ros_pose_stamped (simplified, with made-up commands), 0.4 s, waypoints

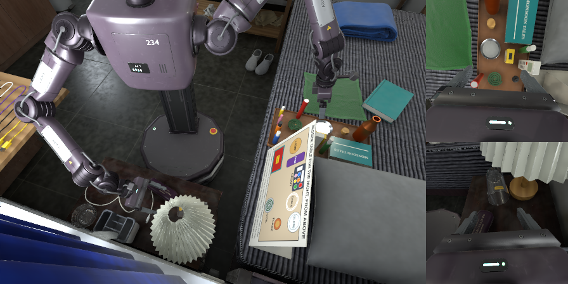R 448 0 84, 8 77 -63, 99 -12 -2, 90. L 67 655 253, 7 28 -96, 97 -26 0, 110. Base. Camera 697 243 973, -51 -4 -86, -5 100 -1
right_pose: {position: {x: 0.4480, y: 0.0003, z: 0.0842}, orientation: {x: -0.679, y: -0.595, z: -0.315, w: 0.292}}
right_gripper: {position: 0.0900}
left_pose: {position: {x: 0.0668, y: 0.6548, z: 0.2530}, orientation: {x: -0.785, y: -0.602, z: -0.116, w: 0.091}}
left_gripper: {position: 0.1100}
base: {forward: 0.0000, left: 0.0000, turn_left: 0.000}

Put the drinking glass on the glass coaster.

right_pose: {position: {x: 0.4625, y: 0.0334, z: 0.0646}, orientation: {x: -0.633, y: -0.615, z: -0.336, w: 0.328}}
left_pose: {position: {x: 0.0662, y: 0.6548, z: 0.2528}, orientation: {x: -0.785, y: -0.602, z: -0.116, w: 0.091}}
